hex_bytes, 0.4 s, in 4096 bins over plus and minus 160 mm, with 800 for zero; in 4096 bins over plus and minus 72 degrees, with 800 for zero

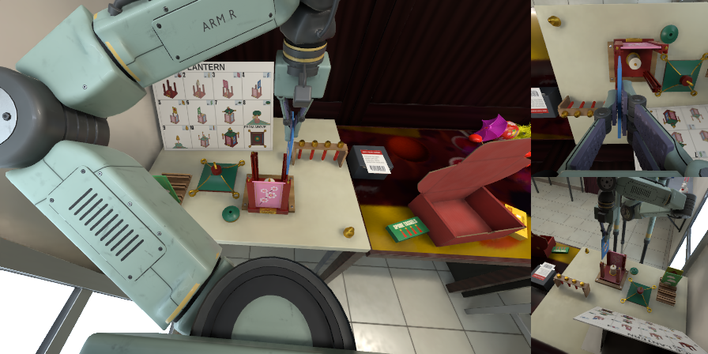R 58 263 348, 0 100 9, -100 -1 8, 3. Base. Camera 547, 0 78 63, 100 0 0

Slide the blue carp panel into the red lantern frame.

80F7DE85D8048037ECFFF800800800
